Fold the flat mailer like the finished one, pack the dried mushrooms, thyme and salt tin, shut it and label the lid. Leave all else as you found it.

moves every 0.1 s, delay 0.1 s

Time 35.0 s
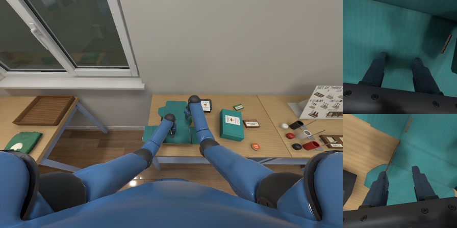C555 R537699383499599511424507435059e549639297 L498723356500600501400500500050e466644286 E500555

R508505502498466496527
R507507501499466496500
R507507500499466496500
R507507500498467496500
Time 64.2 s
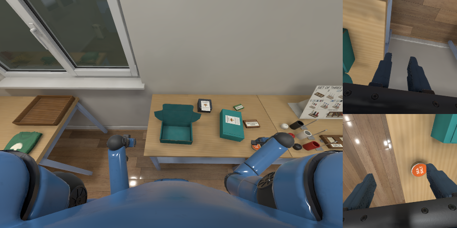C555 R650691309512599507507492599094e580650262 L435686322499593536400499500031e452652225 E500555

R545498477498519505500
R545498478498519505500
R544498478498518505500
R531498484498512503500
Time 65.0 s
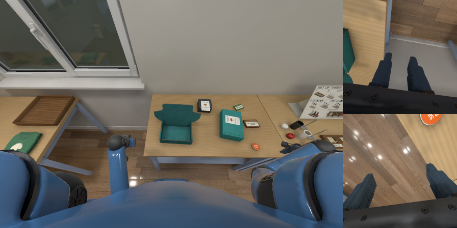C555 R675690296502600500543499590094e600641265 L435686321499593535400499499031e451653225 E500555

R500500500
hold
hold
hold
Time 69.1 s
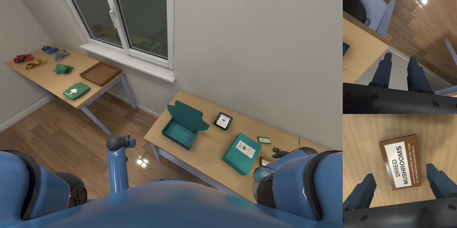C555 R676711294500600500544500590094e603639265 L434685320499594535400499500031e452652225 E500555

hold
R500501500
R501509502
R503519504500499501500
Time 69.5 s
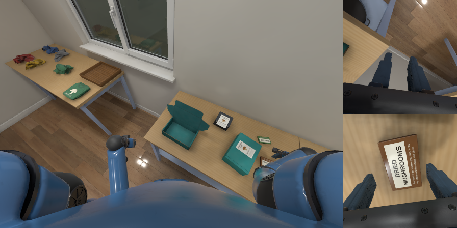C555 R676712294500600500544500590094e603639265 L435685320499594535400499499031e452652225 E500555

R502523503
R501522502
R500516500
R500509500
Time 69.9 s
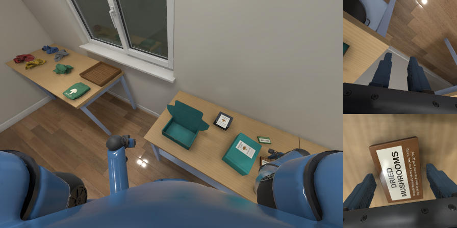C555 R677722295499600500543501590094e607635267 L434685320498594535400499500031e452652225 E500555

hold
hold
R500499500500500499497
R500500500
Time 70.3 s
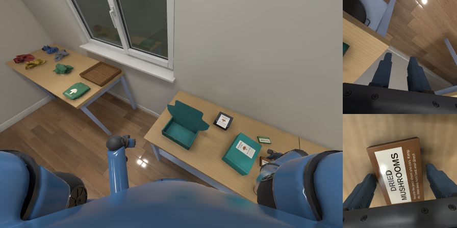C555 R677722295500600500543500590094e608635267 L434685320499594535400499499031e452652225 E500555

hold
R500500500500500500496
hold
R500500500500500500497
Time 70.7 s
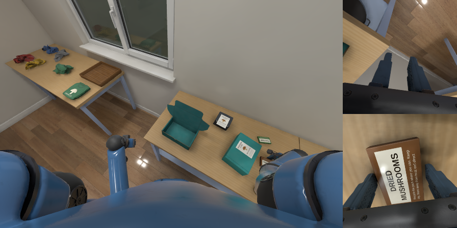C555 R677723295500600500543500590090e607635267 L434685320499594535400499499031e452652225 E500555

hold
R500499500500500500497
hold
R500500499500500500497
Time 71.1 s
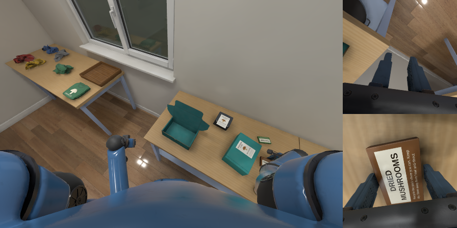C555 R677723295500600500543500590084e608635267 L434685320499594535400499499031e452652225 E500555

hold
R500500500500500500497
hold
R500499500500500500497
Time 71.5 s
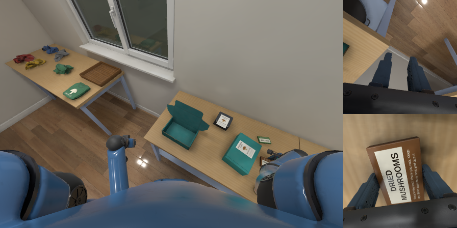C555 R677723295500600500543500590078e608635267 L434685320499594535400499499031e452652225 E500555

hold
R499500500500500500497
hold
hold
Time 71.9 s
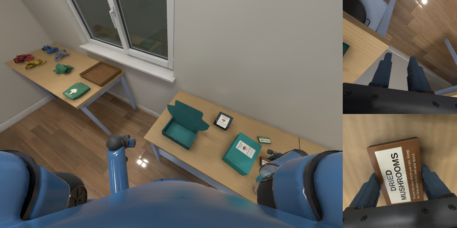C555 R677723295500600500543500590073e607635267 L434685320499594535400499499031e452652225 E500555

R500499500
R500496500
R500490500
R500478500
R500469500
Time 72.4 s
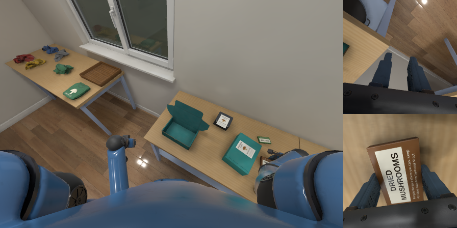C555 R676720295500600500543500590073e605637266 L434685320498594535400499499031e452652225 E500555

R500478499
R500493499
hold
hold
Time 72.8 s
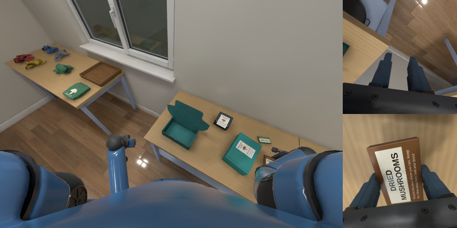C555 R677712295500600500543500590073e604638266 L435685320499594535400499499031e452652225 E500555

hold
hold
R499499501
hold
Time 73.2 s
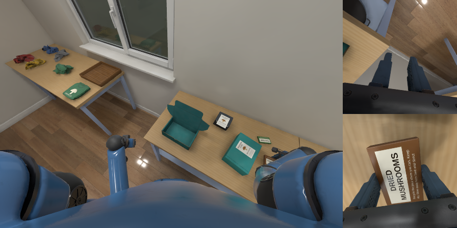C555 R677712295500600500543500590073e604638266 L434685320499594535400499499031e452652225 E500555

R499499500
hold
hold
R500476500
R496454501500499500500
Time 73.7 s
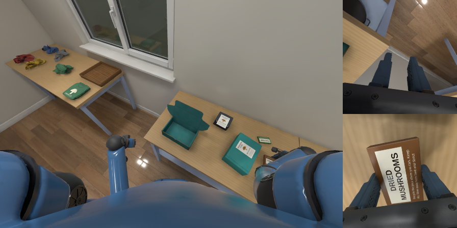C555 R676711295499600500543501590073e603639266 L434685320498594535400499499031e452652225 E500555

R481455504501494500500
R465468507500488501500
R454482509500486501500
R448493511500486500500
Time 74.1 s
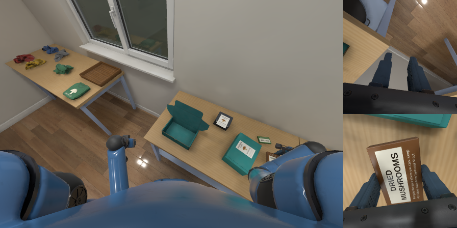C555 R667694298500600500532500595073e592645264 L434685320498594535400499499031e452652225 E500555

R445499512500486500500
R445500512500486501500
R445500511500486501500
R446500511500486500500
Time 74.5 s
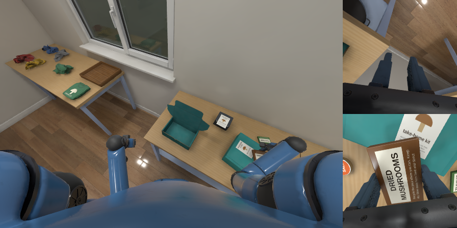C555 R643693302500600500512500599073e575652259 L434685320498594535400499499031e452652225 E500555

R446500511501486499500
R446499511502486498500
R446499511502486499500
R446499512501486500500
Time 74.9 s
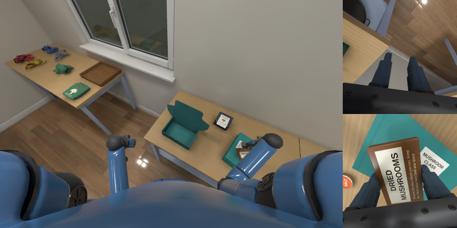C555 R619693307503600502490498600073e560655251 L434685320498594535400499499031e452652225 E500555

R446500512500486501500
R446500512500486501500
R447499512501486501500
R447499513501486501500
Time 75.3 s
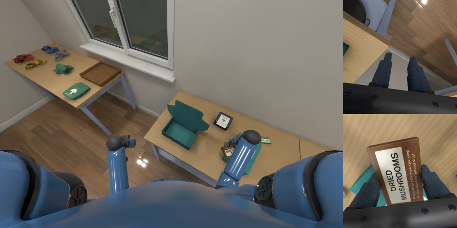C555 R595692312502600503469498595073e554655244 L434685320498594535400499499031e452652225 E500555

R447500516500486501500
R448500520500486501500
R451500525500487501500
R453499529500487501500
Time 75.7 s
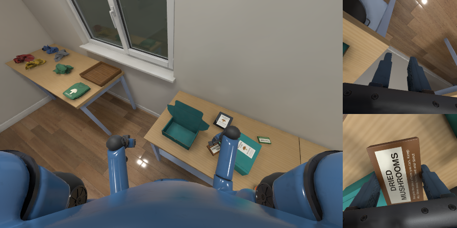C555 R572692320501600503450498587073e555655244 L435685320498594535400499499031e452652225 E500555

R453499530500486501500
R453500530500486501500
R453500530499486501500
R453499530497486501500
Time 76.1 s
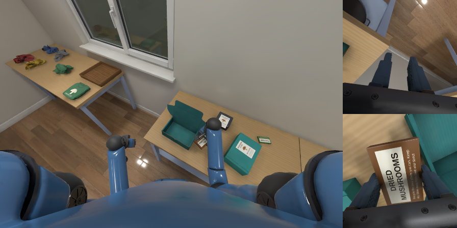C555 R552692332500600503433498574073e554654255 L434685320498594535400499499031e452652225 E500555

R454501530498486501500
R456507529500486501500
R466523522500488501500
R478539515500491500500
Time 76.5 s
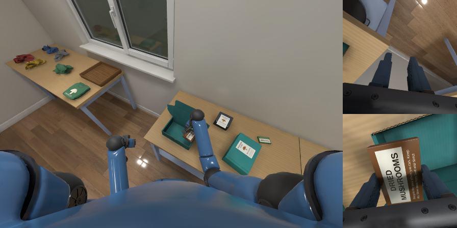C555 R532695344500600500419500559073e550652269 L435685320498594535400499499031e452652224 E500555

R489549507
R497551502
R500539500501500501500
R500524500
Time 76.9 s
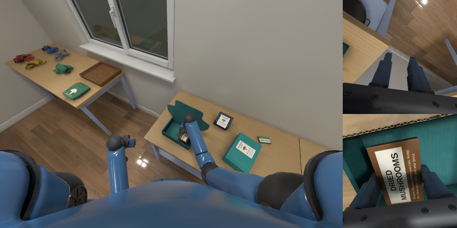C555 R528715347500600499416500554073e549652270 L434685320499594535400499499031e452652225 E500555

R500513500
R500508500500500500509
hold
hold
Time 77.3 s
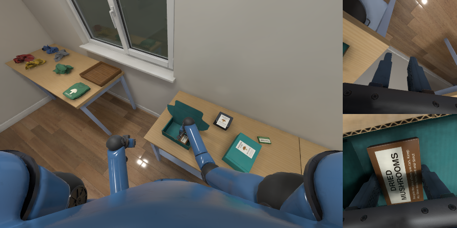C555 R528721347500600500416500554073e549651270 L435685320499594535400499499031e452652225 E500555

hold
hold
R500500500
hold
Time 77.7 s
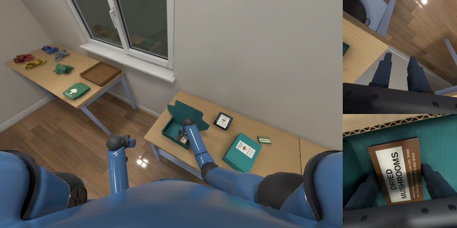C555 R528721347500600500416500554082e549651270 L434685320499594535400499499031e452652225 E500555

hold
R500477500
R501454500
R503446498500501500500
R507449495500503499500
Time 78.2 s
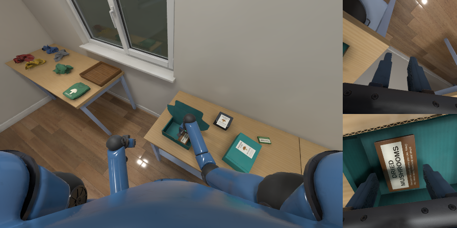C555 R529705347500600500416499555082e549652269 L434685320499594535400499499031e452652225 E500555

R520460487501506498500
R533473479501508497497
R542485473501510497500
R546492471501511497500
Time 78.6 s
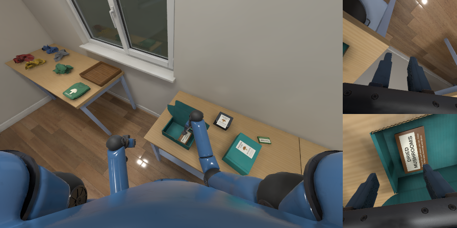C555 R541692339503600502423501564079e553654261 L435686320499594535400499500031e452652225 E500555

R547494470503511497500
R546494471504510496500
R548495476503510496500
R550495483502510496500
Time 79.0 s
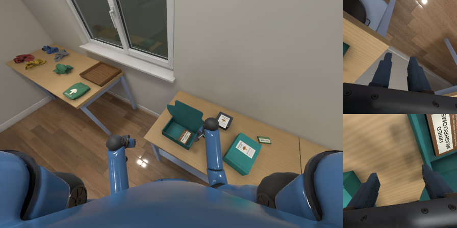C555 R562690328508600506434500575079e555655248 L434685320499594535400499500031e452652225 E500555

R553495493499511496500
R554495501498511497497
R555495506499510497500
R555495507500510496500
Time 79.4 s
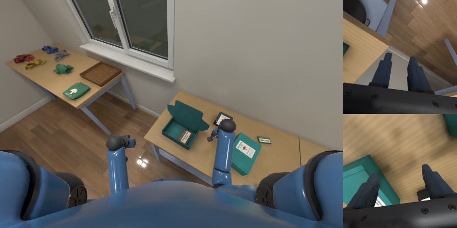C555 R585688327512599504446503584079e557655251 L435685320499594535400499500031e452652225 E500555

R555495507501510496496
R554495507501511496500
R554494508501511496500
R555494508501510496500
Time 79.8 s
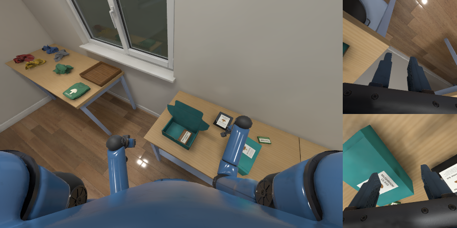C555 R609686330518598503461505592075e563653262 L434685320499594535400499500031e452652225 E500555

R555495508501510496500
R555495508502510496500
R554494507502510496500
R554494507501511496500
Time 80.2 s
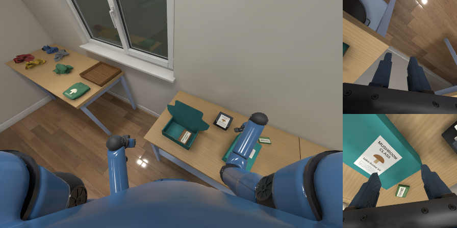C555 R632684333523597502475504597075e573650271 L434685320499594535400499500031e452652224 E500555

R554494507501511496500
R554494507502510497500
R554494508502510497500
R554494508501510496500
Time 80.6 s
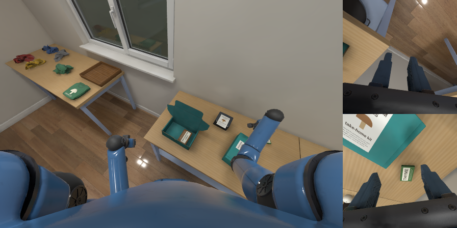C555 R656681337527596500491503600075e587642280 L434685320499594535400499500031e452652225 E500555

R554494508501510496500
R554494508502510496500
R553494507502510496500
R550494507502509497500
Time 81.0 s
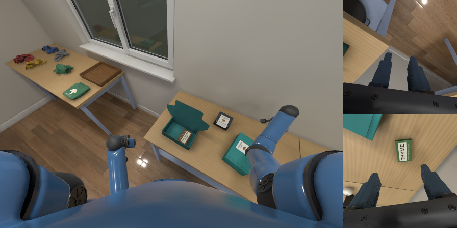C555 R680679340532595497507501600075e602629289 L434685320499594535400499500031e452652225 E500555

R531496504501506498500
R510498502
hold
hold
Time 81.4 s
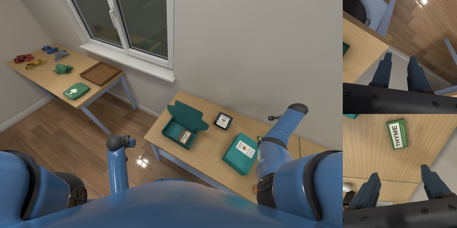C555 R688678342533594496512500599075e608622292 L434685320498594535400499499031e451652225 E500555

hold
hold
R501502500 L500501500
R500507500e499508499 L500506500e500507500
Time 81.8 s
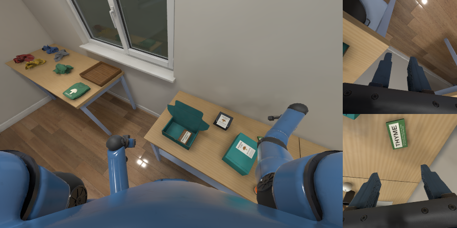C555 R688679342533594496512500599075e608622292 L434686320499594535400499500031e452652225 E500555

R500513500e499516499 L500513500e500515500
R499519500e499521499 L500520500e500520500
R500523500e500521500 L500524500e500520499
R500525500e500521500 L500526500e500520498
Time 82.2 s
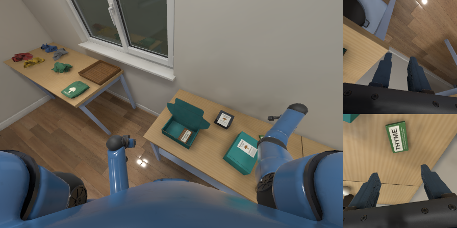C555 R688679342533594496512500599075e608623292 L434686320499594535400499499031e452652224 E500555

R501522500e500521500 L500522500e500520499
R500521500e500521500 L500521499e500521500
R500520500e499522500 L500520499e500521500
R500520500e499522499 L500520500e500521500
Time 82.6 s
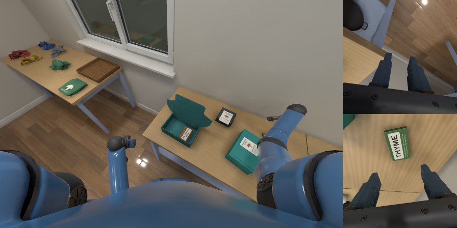C555 R688680342533594496512500599075e608622292 L434687320499594535400499499031e452652224 E500555

R500520500e500522499 L500521500e500521500
R500521500e500522499 L500521500e500521500
R500522500e499522500 L500521500e500521500
R500519499e499522499 L500519500e500521501
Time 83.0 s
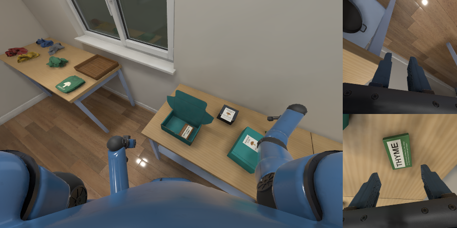C555 R688680342533594496512500599075e608622292 L435687320499594535400499499031e452652224 E500555

R500513500e499521499 L500514500e500521502
R500506500 L500506500
R500501500
hold
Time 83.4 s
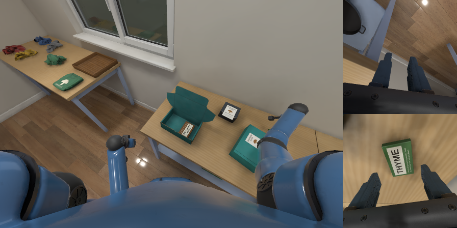C555 R688678342533594496512500599075e608622292 L435685320498594535400499499031e452652225 E500555

hold
hold
R502511501
R503522502
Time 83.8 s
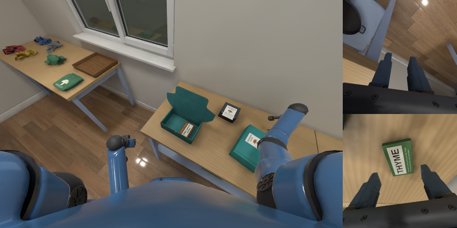C555 R688680342533594496512500599075e608622292 L435685320499594535400499500031e452652225 E500555

R502523501
R501518500
R500512500
R500508500
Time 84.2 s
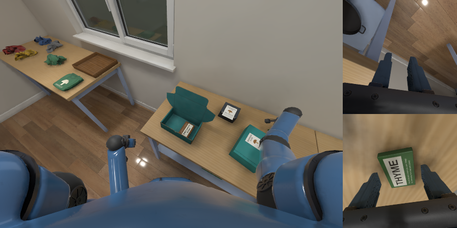C555 R689688342533594496512500599075e609620293 L435685320499594535400499499031e452652225 E500555

R499505500
hold
hold
R500499500500499499497
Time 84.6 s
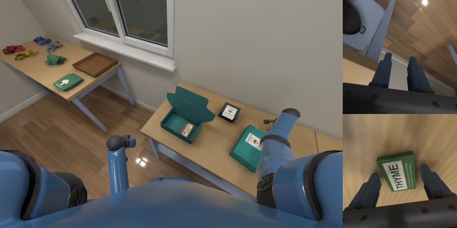C555 R689690342533594496512500599075e610620293 L435685320499594535400499499031e452652225 E500555

hold
R500500500500500500500
hold
R500500500500500500497
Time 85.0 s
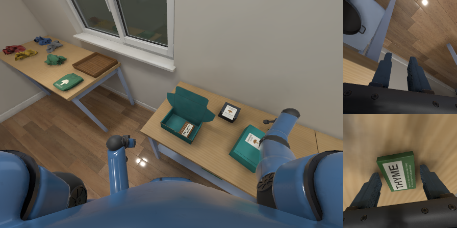C555 R689690342534594496512500599072e609620293 L435685320499594535400499499031e452652225 E500555

hold
R500499499500500500497
hold
R500500500500500500497
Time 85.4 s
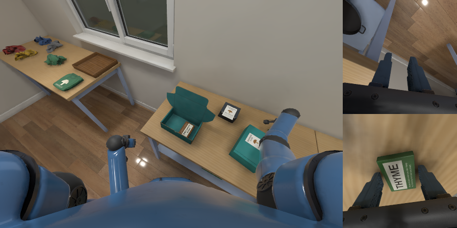C555 R689690342534594496512500599066e609620293 L435685320499594535400499499031e452652225 E500555

hold
R500500500500500500497
hold
R500499500500500500497
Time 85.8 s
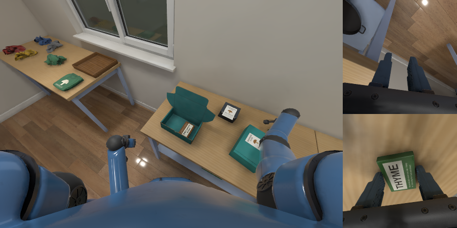C555 R689690342534594496512500599060e609620293 L435685320499594535400499499031e452652225 E500555

hold
R500499500500500500497
hold
R500500500500500500497
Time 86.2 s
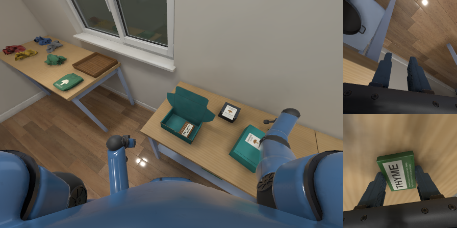C555 R689690342534594496512500599054e609620293 L435685320499594535400499499031e452652225 E500555

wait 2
R500496499
R500490499
R500478500
R500469500
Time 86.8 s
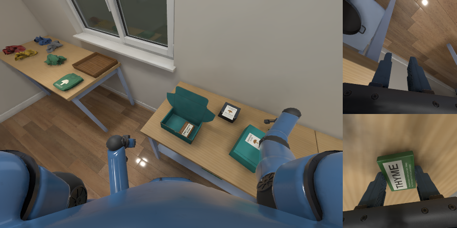C555 R689687342534594496512500599054e608621292 L435685320499594535400499499031e452652225 E500555

R499478500
hold
hold
L500500500
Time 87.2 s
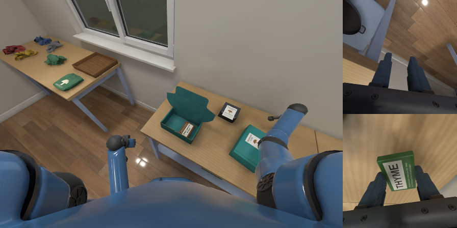C555 R689679342534594496512500599054e608622292 L435685320499594535400499499031e452652225 E500555

hold
R500496499e500497500 L500496500e500497500
R500489499e500490500 L499490500e500490500
R500482500e500483500 L499483500e500483500
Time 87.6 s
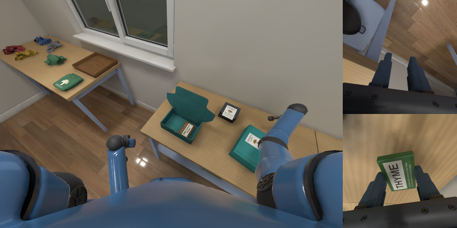C555 R689679342534594496512500599054e608621292 L434685320499594535400499499031e452652225 E500555

R500477500e500480500 L500477499e500480501
R500474500e500480500 L500474499e500480501
R500477500e500480500 L500477500e500480501
R500479500e500480500 L500479501e500480501
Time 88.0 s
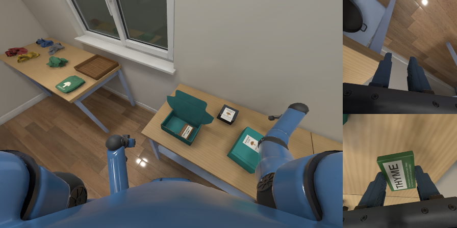C555 R689677342534594496512500599054e608620292 L434684320499594535400499499031e452651225 E500555

R500480500e500480500 L500480500e500480500
R500480500e500481499 L500480500e500480500
R500481499e500481499 L500481500e500480500
R499480499e500481499 L500481500e500480500
